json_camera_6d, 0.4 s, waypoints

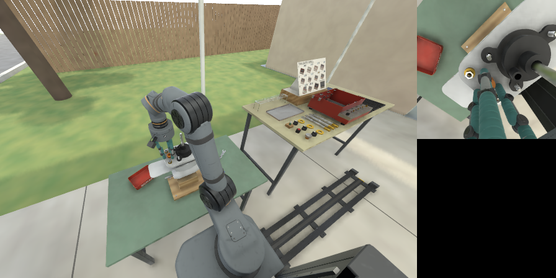R -206 83 728, 0 74 68, 89 -30 34, 37. Base. Camera 863, 0 -74 -67
{"arm": {"position": [-0.206, 0.083, 0.728], "rotation": [-0.453, -0.604, 0.655, 0.891, -0.303, 0.337], "gripper": 0.037}, "base": [0.000, 0.000, 0.000]}

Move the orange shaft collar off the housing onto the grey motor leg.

{"arm": {"position": [-0.205, 0.076, 0.722], "rotation": [-0.454, -0.603, 0.656, 0.891, -0.303, 0.338], "gripper": 0.037}, "base": [0.000, 0.000, 0.000]}
